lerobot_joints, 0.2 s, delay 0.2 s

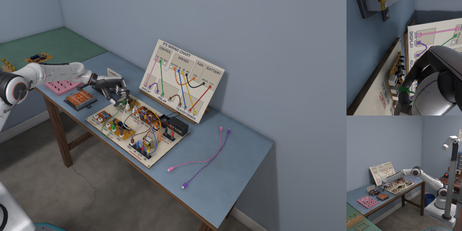R joints -26 50 68 -92 71 25, 818 107 864, 4 -80 -60, 100 3 3, 0, tips 25 52 153, 26 80 156, 9 64 89, -14 61 79, -31 60 72. Torso joints 412. Base. Camera 136 -671 1719, 62 42 -66, 63 -77 11
{"j1.pos": -25.6, "j2.pos": 50.4, "j3.pos": 67.7, "j4.pos": -92.0, "j5.pos": 71.2, "j6.pos": 24.8, "grip.pos": 0, "thumb_x.pos": 24.7, "thumb_y.pos": 51.7, "thumb_z.pos": 153.4, "index_x.pos": 25.9, "index_y.pos": 79.9, "index_z.pos": 155.9, "middle_x.pos": 9.1, "middle_y.pos": 64.3, "middle_z.pos": 89.4, "ring_x.pos": -14.3, "ring_y.pos": 60.6, "ring_z.pos": 79.4, "little_x.pos": -31.2, "little_y.pos": 59.7, "little_z.pos": 72.3, "t1.pos": 412.0, "forward.pos": 0.0, "left.pos": 0.0, "turn_left.pos": 0.0}

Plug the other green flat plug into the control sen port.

{"j1.pos": -25.7, "j2.pos": 50.5, "j3.pos": 68.7, "j4.pos": -93.2, "j5.pos": 71.0, "j6.pos": 26.8, "grip.pos": 0, "thumb_x.pos": 27.1, "thumb_y.pos": 62.9, "thumb_z.pos": 148.6, "index_x.pos": 28.2, "index_y.pos": 67.9, "index_z.pos": 149.3, "middle_x.pos": 9.1, "middle_y.pos": 64.4, "middle_z.pos": 89.5, "ring_x.pos": -14.9, "ring_y.pos": 60.4, "ring_z.pos": 79.8, "little_x.pos": -30.6, "little_y.pos": 59.6, "little_z.pos": 72.3, "t1.pos": 411.9, "forward.pos": 0.0, "left.pos": 0.0, "turn_left.pos": 0.0}
